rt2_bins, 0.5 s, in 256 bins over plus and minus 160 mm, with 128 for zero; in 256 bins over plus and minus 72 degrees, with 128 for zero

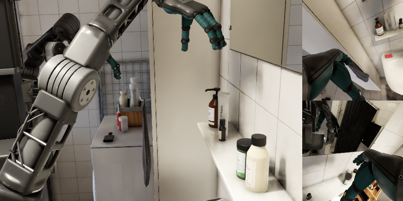R 528 -156 1459, 24 0 -97, 48 -87 12, 96, tips 15 -12 123, 21 106 124, 4 106 125, -13 107 122. L 301 243 1323, 3 -2 -100, -96 -26 -3, 96, tips 15 12 123, 21 -106 124, 4 -106 125, -13 -107 122. Base. Camera 231 -898 1523, 21 95 -25, 97 -22 -4

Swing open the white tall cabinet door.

0 128 128 128 128 128 128 0 128 128 128 128 128 128 128 128 128 128 128 128 128 128 128 128 128 128 0 128 128 128 128 128 128 128 128 128 128 128 128 117 79 133
